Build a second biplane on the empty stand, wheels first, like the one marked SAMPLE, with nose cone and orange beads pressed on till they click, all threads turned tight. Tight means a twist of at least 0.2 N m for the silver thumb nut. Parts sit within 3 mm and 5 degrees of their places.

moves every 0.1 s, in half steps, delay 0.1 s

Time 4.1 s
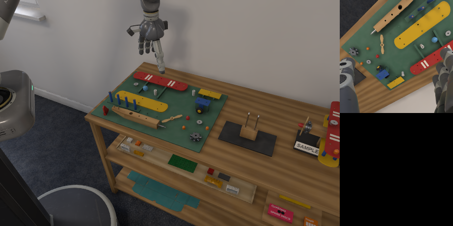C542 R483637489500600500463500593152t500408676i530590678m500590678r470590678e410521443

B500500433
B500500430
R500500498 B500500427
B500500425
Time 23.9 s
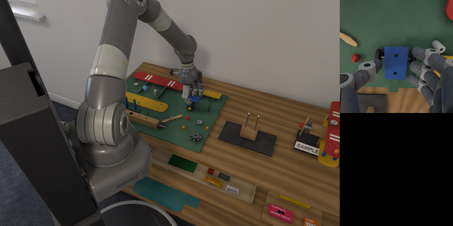C542 R526700504515599494544499590053t500461676i530537678m500537678r470537678e466564455

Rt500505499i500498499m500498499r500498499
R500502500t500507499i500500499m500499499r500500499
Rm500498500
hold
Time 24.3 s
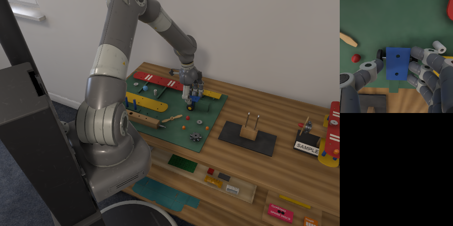C542 R526700504515599494544499590047t500463675i530534677m500534677r470534677e466564455

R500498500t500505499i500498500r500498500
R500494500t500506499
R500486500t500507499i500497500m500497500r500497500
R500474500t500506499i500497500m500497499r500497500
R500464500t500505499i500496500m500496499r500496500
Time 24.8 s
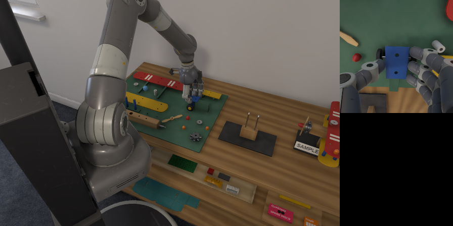C542 R525699504515599494544499590041t500468675i530532677m500532678r470532678e466564455

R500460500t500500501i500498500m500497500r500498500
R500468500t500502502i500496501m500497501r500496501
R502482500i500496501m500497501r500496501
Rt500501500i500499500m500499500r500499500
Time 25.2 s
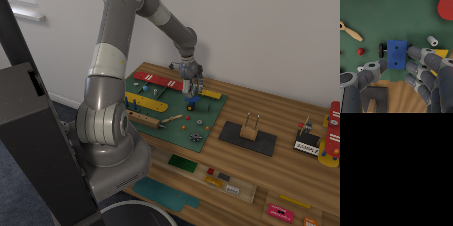C542 R525691504515599494543499590035t500470675i530529678m500529678r470529678e465559452

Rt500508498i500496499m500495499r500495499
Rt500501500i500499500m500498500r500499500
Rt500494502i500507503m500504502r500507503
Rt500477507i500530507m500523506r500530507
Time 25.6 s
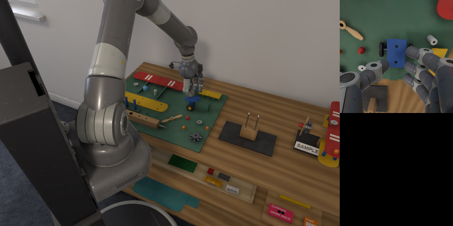C542 R526690504515599494544499590027t500475675i530525678m500525678r470525678e465559451

Rt500455506i500571496m500543505r500571496
Rt500445501i500582482m500550500r500582482
Rt500454496i500561480m500545495r500561480
Rt500471494m500528494
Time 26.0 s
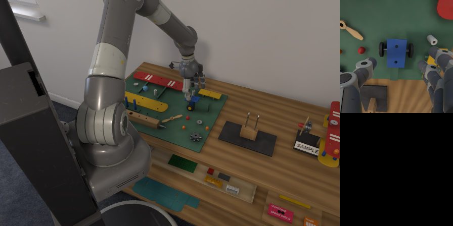C542 R526690504515599494544499590100t500439683i530585680m500562684r470585680e465559451

Rt500485495i500515490r500515490
Rt500491497i500511491r500511492
Rt500495498i500509492m500500499r500510492
Rt500507499m500490500
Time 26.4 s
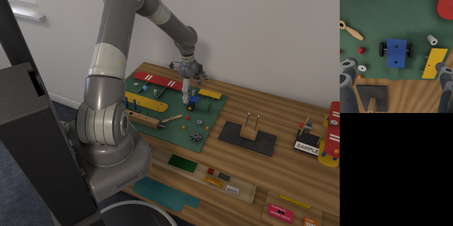C542 R526690504515599494544499590152t500410677i530619662m500590678r470620661e465559451

Rt500511499i500503498m500488500
Rt500510499m500488500r500501499
Rt500509499m500489500
Rt500508500m500489500
